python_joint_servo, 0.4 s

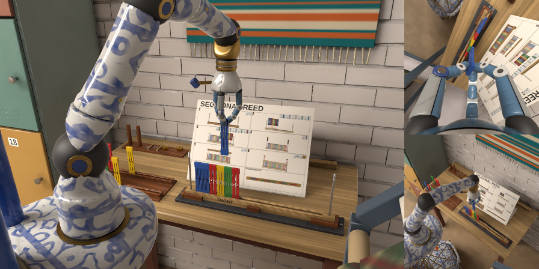R joints 34 26 42 95 -18 70 -8, 508 -23 291, -5 0 -100, 94 34 -5, 3, tips 0 -12 146, 8 6 144, -5 6 145. Torso joints 585. Base. Camera -251 -632 664, 67 63 -39, 67 -74 -3
arm.servo_j([0.600, 0.446, 0.732, 1.653, -0.311, 1.213, -0.140])
arm.gripper.move(0.003)
arm.move_thumb(0.000, -0.012, 0.146)
arm.move_index(0.008, 0.006, 0.144)
arm.move_middle(-0.005, 0.006, 0.145)
torso.move(0.585)
base.move(0.000, 0.000, 0.000)

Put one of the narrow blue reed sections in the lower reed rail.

arm.servo_j([0.643, 0.569, 0.646, 1.625, -0.386, 1.130, -0.226])
arm.gripper.move(0.005)
arm.move_thumb(0.001, 0.010, 0.132)
arm.move_index(-0.001, -0.007, 0.136)
arm.move_middle(0.004, -0.013, 0.134)
